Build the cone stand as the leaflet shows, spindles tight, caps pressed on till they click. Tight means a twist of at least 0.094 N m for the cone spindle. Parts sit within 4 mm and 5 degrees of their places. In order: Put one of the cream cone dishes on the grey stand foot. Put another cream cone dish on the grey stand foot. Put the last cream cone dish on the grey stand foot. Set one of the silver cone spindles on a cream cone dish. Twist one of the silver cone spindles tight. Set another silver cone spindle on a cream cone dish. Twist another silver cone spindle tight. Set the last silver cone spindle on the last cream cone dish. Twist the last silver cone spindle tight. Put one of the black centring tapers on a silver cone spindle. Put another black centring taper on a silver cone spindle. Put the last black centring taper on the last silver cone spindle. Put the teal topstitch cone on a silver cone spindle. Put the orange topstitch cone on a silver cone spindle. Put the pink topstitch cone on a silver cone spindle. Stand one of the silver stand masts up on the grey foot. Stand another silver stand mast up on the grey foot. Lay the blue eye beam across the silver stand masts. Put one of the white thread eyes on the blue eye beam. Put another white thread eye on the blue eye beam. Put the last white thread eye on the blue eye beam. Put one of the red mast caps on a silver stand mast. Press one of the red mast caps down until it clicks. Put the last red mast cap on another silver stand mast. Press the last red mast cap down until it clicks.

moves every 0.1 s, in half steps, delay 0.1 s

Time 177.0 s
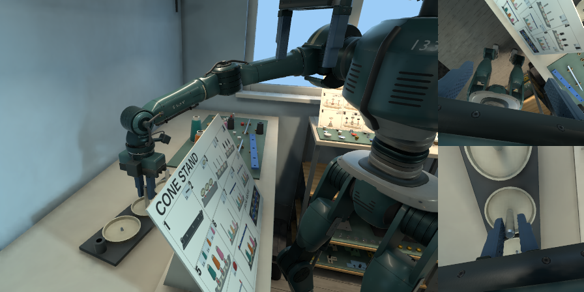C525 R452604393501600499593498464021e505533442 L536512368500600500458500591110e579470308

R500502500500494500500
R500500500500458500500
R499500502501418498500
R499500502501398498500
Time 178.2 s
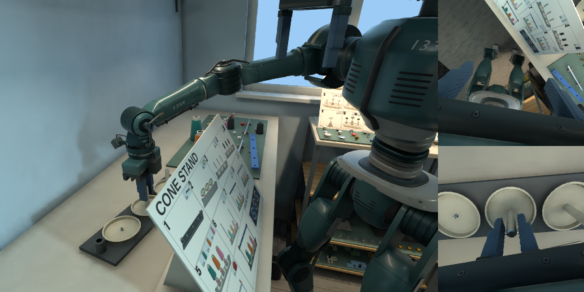C525 R452604393500600501518499598021e505533441 L536512368500600500458500591110e579470308

R498500499500394497500
R501500498500394497500
R500500500500396500500
R499500502500396500500
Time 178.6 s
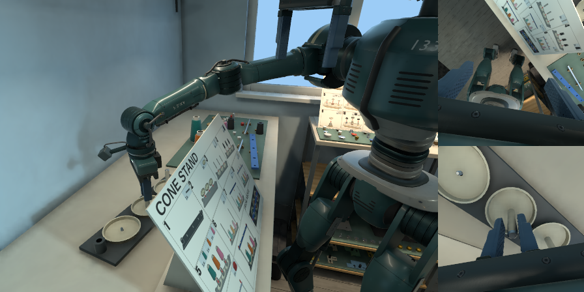C525 R452604393500600501444499583021e505533442 L536512368500600500458500591110e579470308

R499500502501396498500
R500500500501396498500
R501500498498396499500
R500500500498396499500
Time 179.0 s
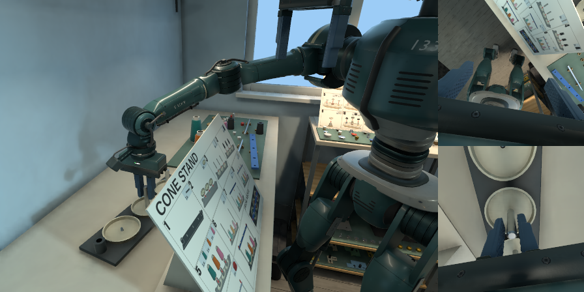C525 R451604393498600501402498521021e505532443 L536512368500600500458500591110e579470308

R498500499501394498500
R500500500501396498500
R501500498501396498500
R501500498498396499500
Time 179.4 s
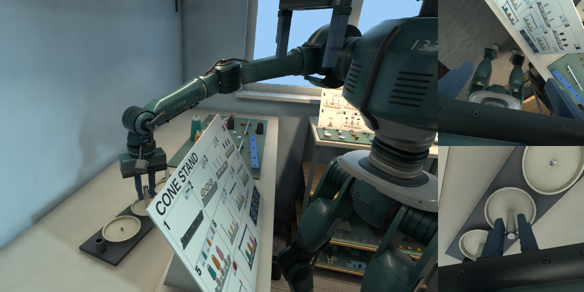C525 R451604393499600499415499447021e505532443 L536512368500600500458500591110e579470308

R501500498500394497500
R500500500501396498500
R500500500500402500500
R500500500500438500500
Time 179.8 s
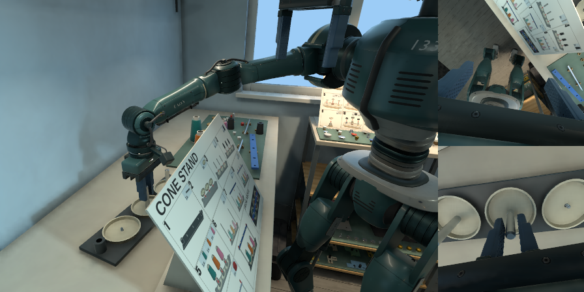C525 R451604393499600499476499403021e505532443 L536512368500600500458500591110e579470308

hold
hold
R500500500500500500479
hold
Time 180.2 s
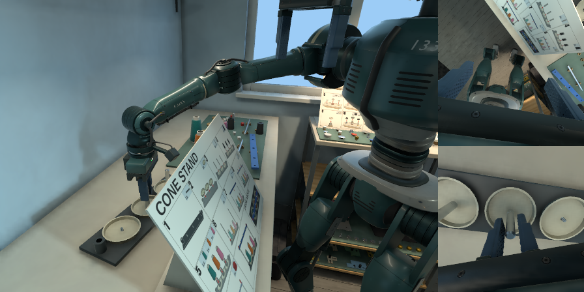C525 R451604393500600499494498400021e505532443 L536512368500600500458500591110e579470308

hold
hold
R500500497500508500500
R500500497500546500500
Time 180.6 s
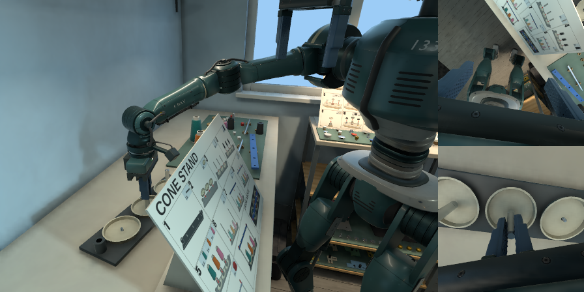C525 R451604393500600499494499400012e505532443 L536512368500600500458500591110e579470308

R500500497499588502500
R498500499499610502500
R498500499499612502500
R498500499500612503500
